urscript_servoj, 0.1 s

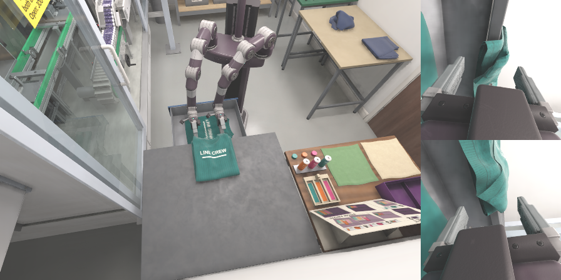R joints 6 99 21 49 -31 -75 -84, 625 -133 130, 91 41 -10, 9 4 100, 93. L joints -40 99 23 45 65 -79 79, 549 43 130, 91 40 -9, 8 5 100, 93. Torso joints 828. Base. Camera 1328 173 1302, -50 -14 -85, -26 97 -1
servoj([0.0977, 1.7233, 0.3703, 0.8550, -0.5442, -1.3109, -1.4727]) # right
rq_move(4) # right
servoj([-0.6927, 1.7229, 0.3987, 0.7926, 1.1399, -1.3796, 1.3758]) # left
rq_move(3) # left
set_torso([0.828])
set_base([0.000, 0.000, 0.0000])

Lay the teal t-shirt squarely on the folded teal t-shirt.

servoj([0.0752, 1.7813, 0.3201, 0.7857, -0.5288, -1.2668, -1.4436]) # right
servoj([-0.6542, 1.7687, 0.3649, 0.7447, 1.1007, -1.3678, 1.3485]) # left
set_base([0.000, 0.000, 0.0001])
